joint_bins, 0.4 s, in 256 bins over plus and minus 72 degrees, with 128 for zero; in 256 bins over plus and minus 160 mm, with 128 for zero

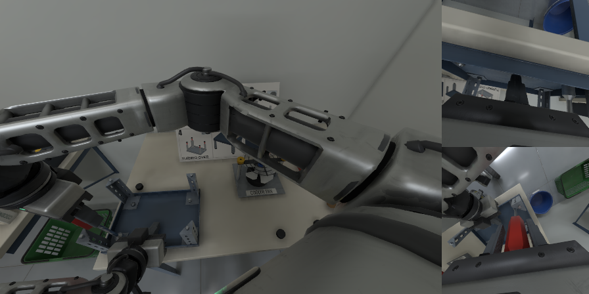R joints 89 -17 -88 75 -92 92 -50, 334 174 177, 0 0 -100, 61 79 0, 46. L joints 64 39 -124 134 -10 -78 101, 318 81 18, 67 -27 -70, 37 93 0, 0. Torso joints 484. Base. Head -26 46. Camera 112 -35 499, 63 -30 -72, -44 -90 0

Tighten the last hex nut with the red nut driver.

127 128 129 128 126 129 47 107 127 128 128 127 127 128 128 0 130 128 128 128 128 128
